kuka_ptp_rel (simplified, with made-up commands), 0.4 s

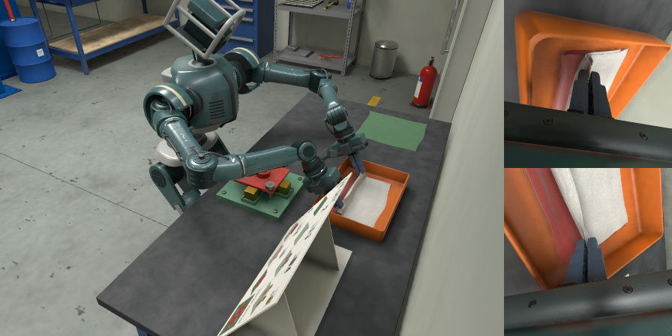R joints 84 33 -87 88 -122 65 -26, 627 -118 45, 58 12 -81, 81 -6 58, 3. L joints 83 28 -85 87 -125 69 -22, 624 93 45, 58 -10 -81, 82 10 57, 3. Torso joints 318. Base. Camera 884 -1000 819, -44 68 -58, 84 54 -1

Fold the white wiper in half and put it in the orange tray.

R: PTP_REL {A1 -0.76, A2 1.16, A3 -0.40, A4 2.84, A5 -1.45, A6 0.22, A7 2.03}
R: GRIP(4.8)
L: PTP_REL {A1 -0.78, A2 1.02, A3 -0.45, A4 2.76, A5 -1.30, A6 0.31, A7 1.99}
L: GRIP(5.3)
